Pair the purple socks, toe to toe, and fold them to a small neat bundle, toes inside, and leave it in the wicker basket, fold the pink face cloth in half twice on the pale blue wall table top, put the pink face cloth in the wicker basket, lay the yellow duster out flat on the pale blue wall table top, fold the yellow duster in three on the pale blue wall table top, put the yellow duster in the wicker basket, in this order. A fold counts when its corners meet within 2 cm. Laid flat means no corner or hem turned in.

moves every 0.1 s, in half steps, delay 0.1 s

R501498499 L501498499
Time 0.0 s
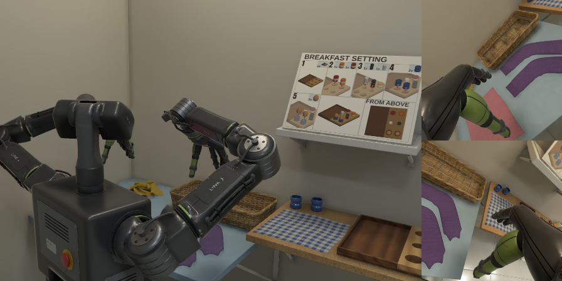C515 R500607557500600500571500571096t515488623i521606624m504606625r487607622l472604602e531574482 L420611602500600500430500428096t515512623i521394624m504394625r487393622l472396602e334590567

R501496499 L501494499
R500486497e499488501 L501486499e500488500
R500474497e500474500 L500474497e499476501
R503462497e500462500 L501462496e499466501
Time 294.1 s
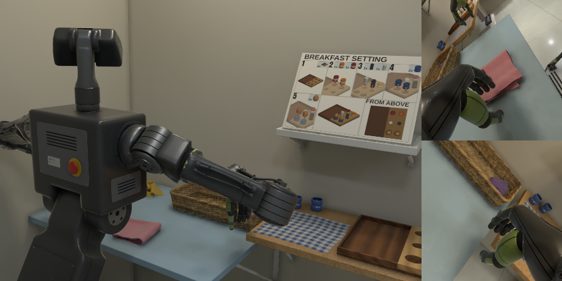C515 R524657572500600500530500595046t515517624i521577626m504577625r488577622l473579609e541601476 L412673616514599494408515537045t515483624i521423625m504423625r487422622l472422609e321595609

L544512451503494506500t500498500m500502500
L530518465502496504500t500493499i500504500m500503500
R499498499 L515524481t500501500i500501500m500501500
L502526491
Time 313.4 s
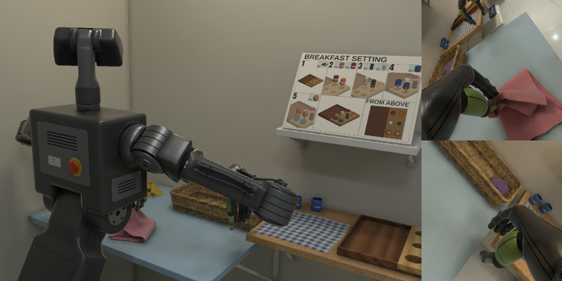C515 R524658572500600500530500595046t515517624i521577626m504577625r488577622l473579609e541601476 L434663616507600498406508532000t517464625i522447626m507449627r488453622l472451610e336595621

hold
hold
L500498497
hold
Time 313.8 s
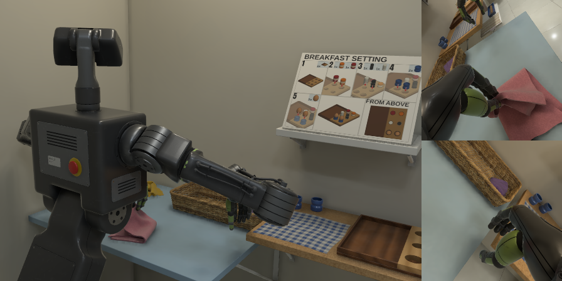C515 R524657572500600500530500595046t515517624i521577626m504577625r488577622l473579609e541601476 L434663616506600497405507532000t517464625i522447626m507449627r488453622l472451610e337595621

hold
L499498499
hold
hold
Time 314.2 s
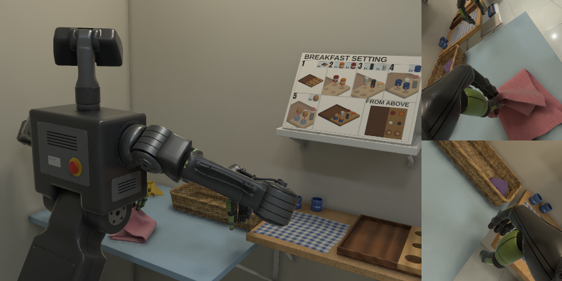C515 R524657572500600500530500595046t515517624i521577626m504577625r488577622l473579609e541601476 L434663616506600497405507532000t517464625i522447626m507449627r488453622l472451610e337595621

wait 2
L500500500
L501508501
L503518503
L503524506501502499500
L505524507
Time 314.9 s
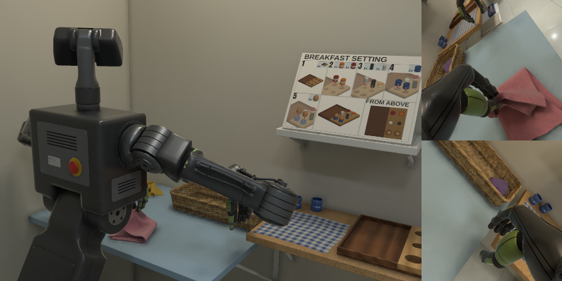C515 R524657572500600500530500595046t515517624i521577626m504577625r488577622l473579609e541601476 L435665617506600497405507532000t517464625i522447626m507449627r488453622l472451610e337596621

L503522506
L502518504
L500510503
hold
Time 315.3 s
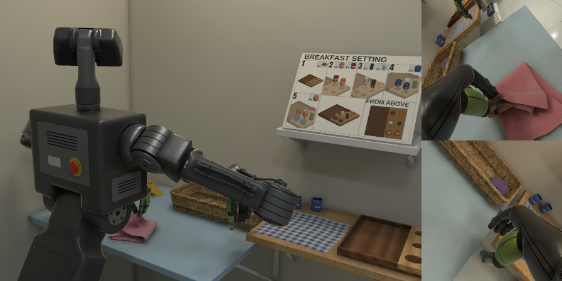C515 R524657572500600500530500595046t515517624i521577626m504577625r488577622l473579609e541601476 L436670618507600498406507533000t517464625i522447626m507449627r488453622l472451610e339599621

L500500497
hold
L499496499499500501500
L500486500489500506500
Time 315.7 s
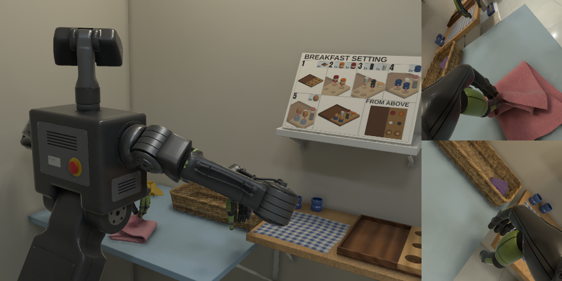C515 R524657572500600500530500595046t515517624i521577626m504577625r488577622l473579609e541601476 L436671618507600498406507533000t517464625i522447626m507449627r488453622l472451610e340599621

L501476499478500510500
L501472499471502514500
L500470497468502517500
L498476496467502516500
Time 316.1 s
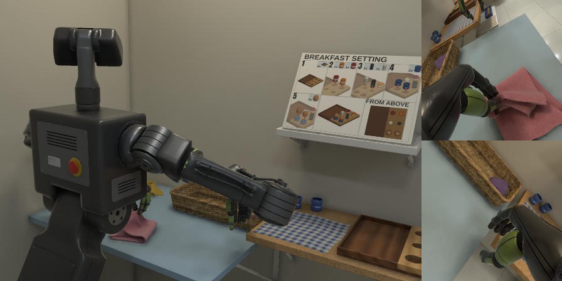C515 R524657572500600500530500595046t515517624i521577626m504577625r488577622l473579609e541601476 L436666617498598480406504533000t517464625i522447626m507449627r488453622l472451610e344599624

L496484499468500514500
L494490500471500514500e529502513
L496492499476500511500
L497494500486500506500
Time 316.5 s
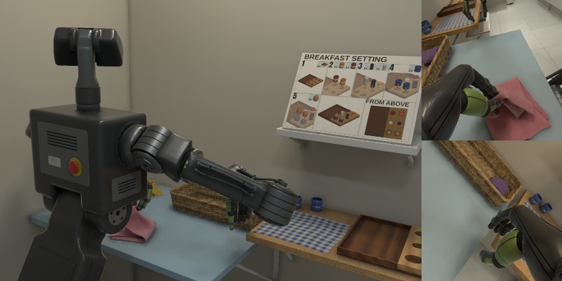C515 R524658572500600500530500595046t515517624i521577626m504577625r488577622l473579609e541601476 L435663617488591461405501532000t517464625i522447626m507449627r488453622l472451610e349599626

hold
hold
hold
hold
hold
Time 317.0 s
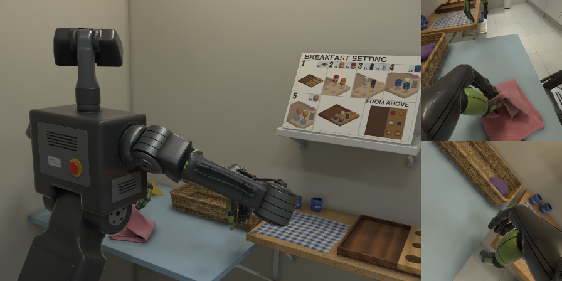C515 R524657572500600500530500595046t515517624i521577626m504577625r488577622l473579609e541601476 L434663616485588455405500532000t517464625i522447626m507449627r488453622l472451610e350600626

L499500499
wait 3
L499498499
L504496498507500498500
L518488498518500495500
